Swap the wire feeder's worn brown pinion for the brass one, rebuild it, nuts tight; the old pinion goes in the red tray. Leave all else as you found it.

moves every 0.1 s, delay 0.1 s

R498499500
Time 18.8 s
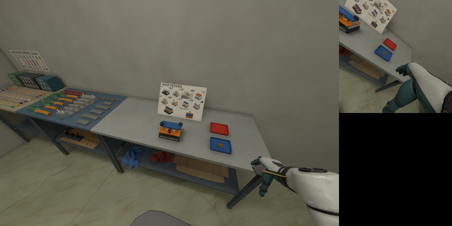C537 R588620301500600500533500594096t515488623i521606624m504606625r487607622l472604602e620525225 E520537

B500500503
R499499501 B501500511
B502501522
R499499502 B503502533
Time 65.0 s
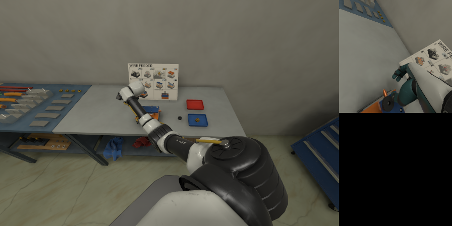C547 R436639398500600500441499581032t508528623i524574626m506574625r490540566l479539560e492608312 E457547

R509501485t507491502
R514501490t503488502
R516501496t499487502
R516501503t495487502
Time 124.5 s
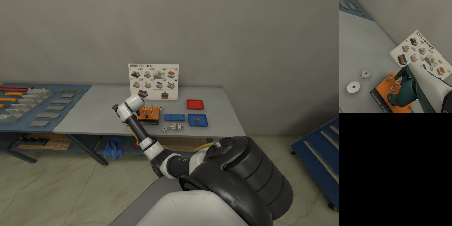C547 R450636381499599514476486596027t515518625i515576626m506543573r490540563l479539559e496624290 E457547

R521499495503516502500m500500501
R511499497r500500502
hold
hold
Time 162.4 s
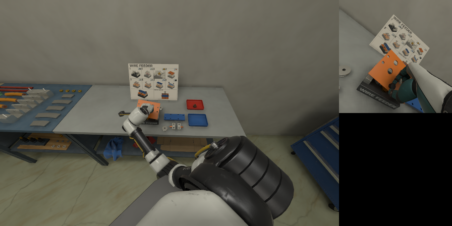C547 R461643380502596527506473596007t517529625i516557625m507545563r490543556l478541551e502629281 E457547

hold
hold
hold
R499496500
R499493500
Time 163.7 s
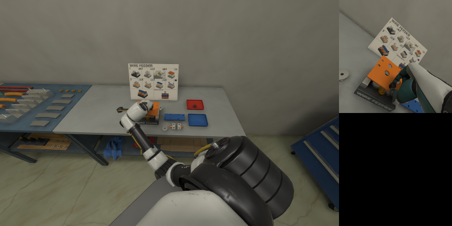C547 R461636380502597526506474596005t514533624i516560626m507545563r490543556l478541551e500628282 E457547

hold
hold
hold
R499500499497500499500
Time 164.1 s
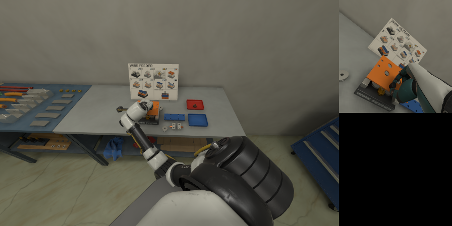C547 R461636380502597526506474596005t514533624i516559626m507545563r490543556l478541551e500627282 E457547

R499502501491500496500
R499502501490499496500
R499502500494499498500
R500504498t503512497
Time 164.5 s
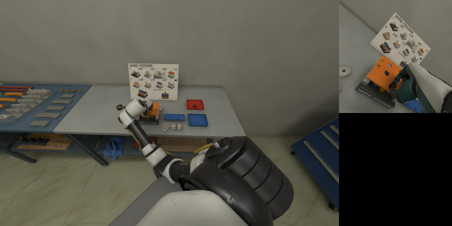C547 R461637380505598517505483598005t514533624i516559626m507545563r490543556l478541551e498626287 E457547

R500503498
R500503498
R500503499
R500504499
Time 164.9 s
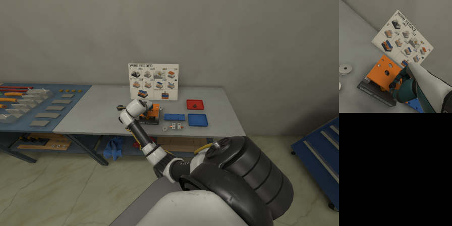C547 R461639380505599515504485599005t515533624i516559626m507545563r490543556l478541551e498626287 E457547

R500504499
R500504499
R500504499
R500504498
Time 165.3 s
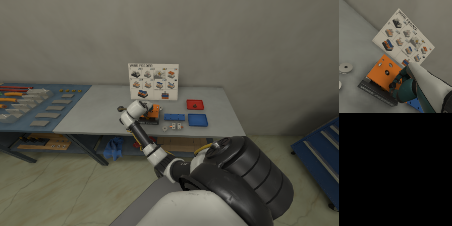C547 R461642380505599515504485599005t515532624i516559626m507545563r490543556l478541551e499626286 E457547

R500504498
R500503498
R500503499
R500503499
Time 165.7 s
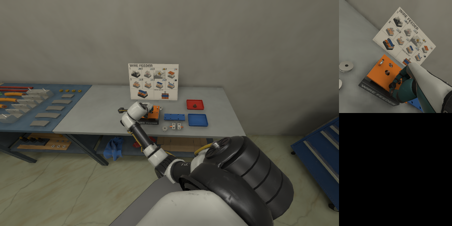C547 R461644380505599515504485599005t515532624i516559626m507545563r490543556l478541551e500627286 E457547

R500504499
R500504499
R500503498
R500502498
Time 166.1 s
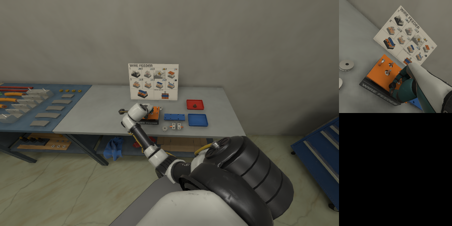C547 R461647380505599515504485599005t515532624i516559626m507545563r490543556l478541551e501627285 E457547

hold
hold
R500498499
hold
hold
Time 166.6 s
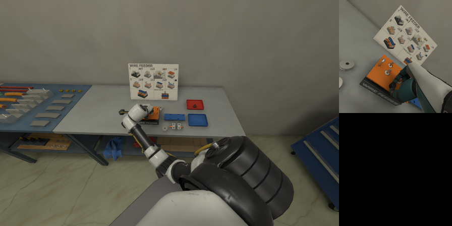C547 R461647380505599515504485599005t515533624i516560626m507545563r490543556l478541551e501627285 E457547

hold
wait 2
Rt501507498i501492498
R500496499t500501500i500499500
Rt500498500i500502500
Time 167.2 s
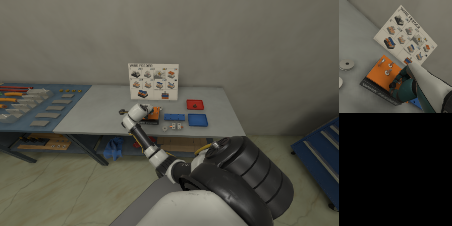C547 R461647380505599515504485599005t515533624i515560626m507545563r490543556l478541551e501627285 E457547

R500494499500500500500t500496500i500503499
R499488498t500493500i499507499m500500502r500499501l500499501
R496481499500498500500t500495500i499507500m500501504r500500503l500499504
R486474500498491499500i500504500m500500505r500498506l500499503
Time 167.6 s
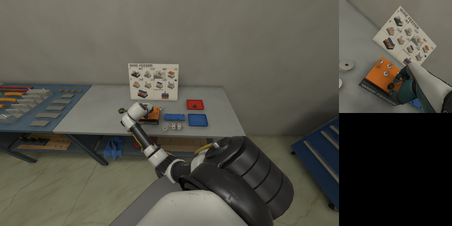C547 R461644380505599515504485599013t515527624i515566625m507545564r490543557l478541552e500627286 E457547

R476471502496482498500m499498507r500499503l501499506
R463481505495473498500m499498506r500497504
R453498506494466498500m500500502r500498503
R448519507493462499500m500500502r500499503l500500502
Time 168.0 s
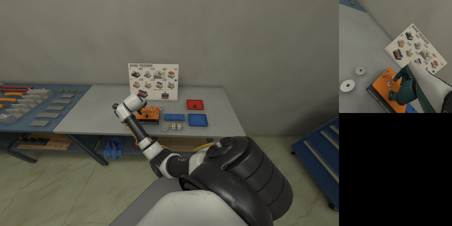C547 R449636382504599510475491596015t515526624i515569625m506543571r490540562l479539558e494622291 E457547

R447534507493461500500m500500502r500500502
R454541506494466501500m500500502
R461538504496471502500m500500502r500501501
R474528502497480502500r500501501
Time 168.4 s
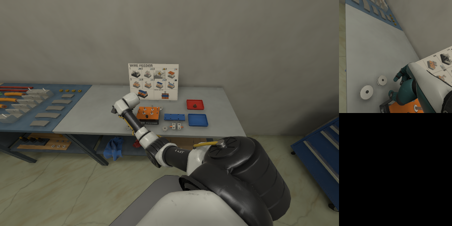C547 R429650384502600502430500571016t515525624i515569625m506543573r490540565l479539560e490615301 E457547

R486517501499489502500
R494508499500495502500
hold
hold
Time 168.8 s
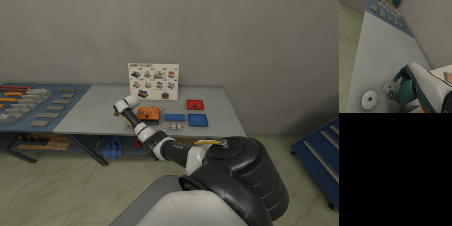C547 R423657385500600500420500560015t515525624i515569625m506543574r490540566l479539560e488610306 E457547

hold
hold
R500502499t500492500i499507500
R499505499
R499507499i500506500
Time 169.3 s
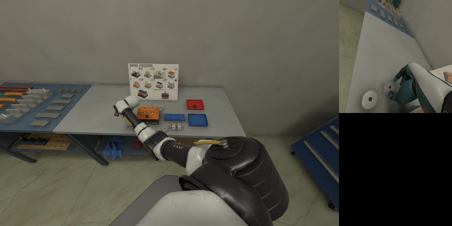C547 R423658385500600500420500560018t515524624i515570625m506543574r490540566l479539560e488610306 E457547

R500508499
R500508499
R500508498
R500507498
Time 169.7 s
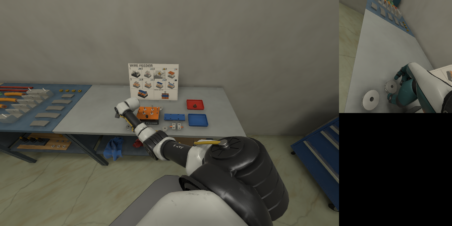C547 R423662385500600500420500560027t515518624i515576625m506543574r490540566l479539560e488610306 E457547

R500506498
hold
R500499499
hold
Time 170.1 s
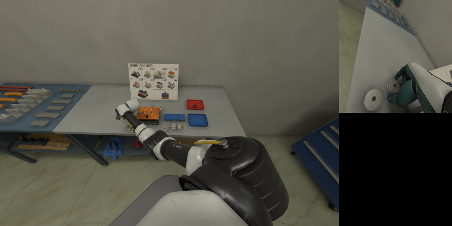C547 R423665385500600500420500560027t515518624i515576625m506543574r490540566l479539560e487610306 E457547

hold
Rt501505500i500495500
hold
Rt500505500i500495500
Rt500499500
Rt500505499i500495499m500500499l500500499
Rt501511498i501489498m500500497r500500497l500500497
Rt501515497i502486497l501500497
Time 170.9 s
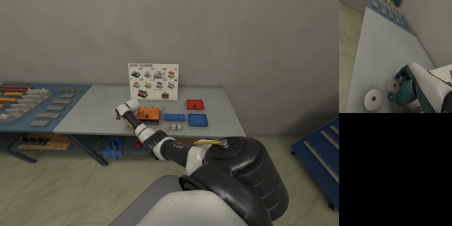C547 R423665385500600500420500560022t515521624i515572625m506543574r490540566l479539559e488610306 E457547

Rm500500497r500500497
R500494499t501515497i502486497m500500497r500500497l501501498
R500486499m500500497l500500498
R500473499m500500497r500500497l500500498
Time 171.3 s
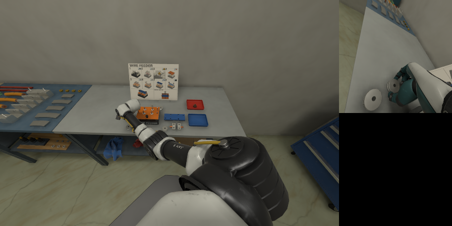C547 R423664385500600500420500560020t515522624i516571625m506543570r490540562l479540556e488610306 E457547

R501461499m500500497r500500497l500500498
R507452502
R517450507499500499500m500500497r499501497l500501498
R532452514
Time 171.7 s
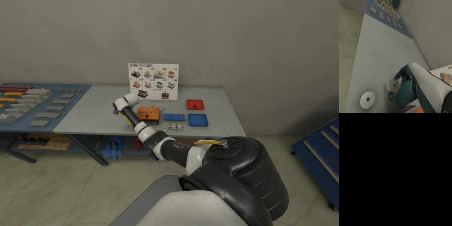C547 R424651385500600501420499560020t515522624i516571625m506543566r491540559l479540553e488610306 E457547

R547457521
R554470523500500500500m500501498r500501499l500501499
R552487522
R542500518
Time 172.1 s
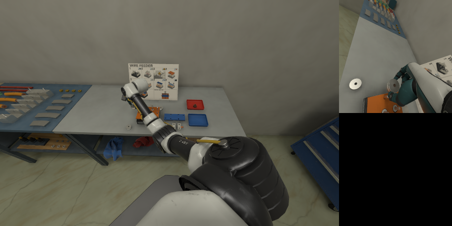C547 R441634393500600500420500560020t515522624i516571625m506544564r490541557l478541552e498610314 E457547

R528506512t502514497m500501500r500502499
R515505506
hold
hold
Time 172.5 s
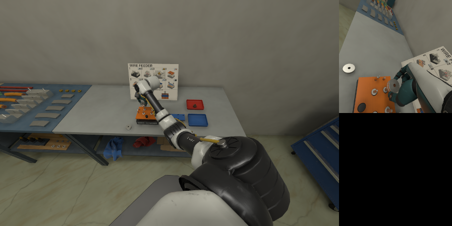C547 R453636399500600500420500560020t515522624i516571625m506545563r490543556l478542551e508611318 E457547

hold
hold
R501502499
R501507498
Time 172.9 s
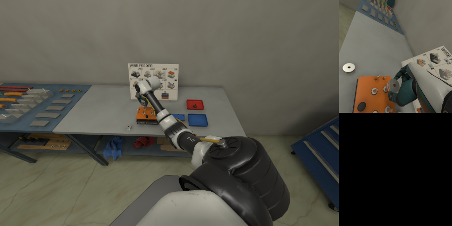C547 R454636399500600500420500560021t515522624i516571625m506545563r490543556l478542551e509611319 E457547

R501513498
R500515498
R500515499
R500514498
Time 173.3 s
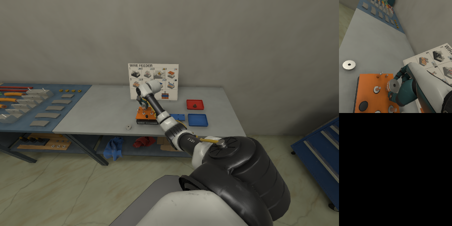C547 R454643399500600500420500560021t515522624i516571625m506545563r490543556l478542551e509612317 E457547

R500510498
R500506498
hold
hold
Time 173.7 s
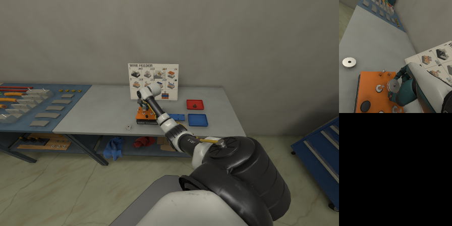C547 R454647399500600500420500560021t515522624i516570625m506545563r490543556l478542551e510613316 E457547

Rt502511498i501489498
R500497499t501504499i500496499
R500496499t500499500i500501500
R500494499t499497500i500503500
R500489498t500496500i501503500
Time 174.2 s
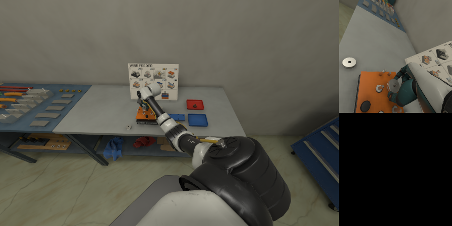C547 R454647399500600500420500560022t516521624i516572626m506545563r490543556l478542551e510613317 E457547

R499483497i500502500
R493478491t500499500i500502500m500499503r500499502l500499501
R486477483i499501500m500499507r500496504l500500503
R475487472m500498507r500499505l500499504
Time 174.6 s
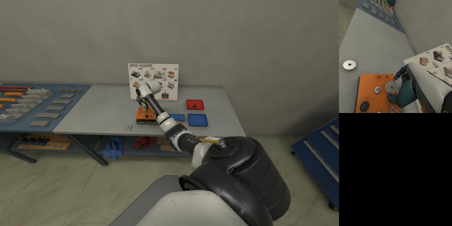C547 R453641398500600500420500560027t515518624i516575626m506545564r490543556l478542551e509613317 E457547

R467500463m500500506r500499503
R461517456m500500504r500501504l501498505
R462529456m500500503l501498503
R465536460m500500502r500501503l501499503
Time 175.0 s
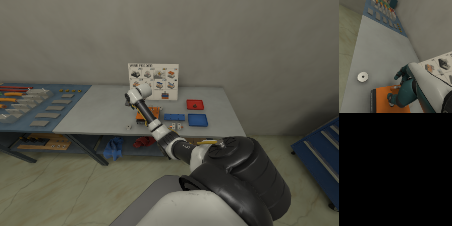C547 R440641385500600500420500560026t515518624i515575626m506544572r490541561l478540556e500617307 E457547

R471533467r500500502
R480524477l500500501
R489516485r500499501
R496506494r500499501
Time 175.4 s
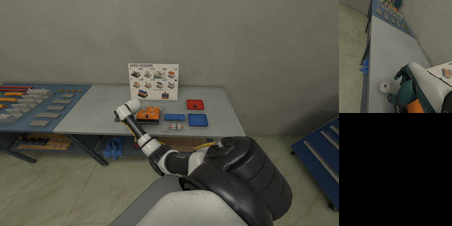C547 R428655371500600500420500560026t515518624i515575626m506544574r490541565l479539559e493620294 E457547

hold
hold
hold
R499502498
R499507498
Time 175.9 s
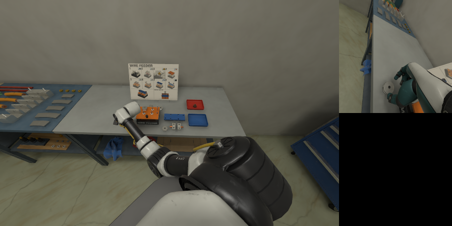C547 R427657370500600500420500560026t515518624i515575626m506544574r490540566l479539559e492620292 E457547

R500513498
R500515499
R500512499
R500507499
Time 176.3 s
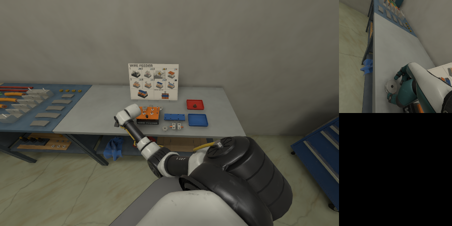C547 R427662370500600500420500560026t515518624i515575626m506544574r490540566l479539559e492621292 E457547

hold
hold
R500498498
hold
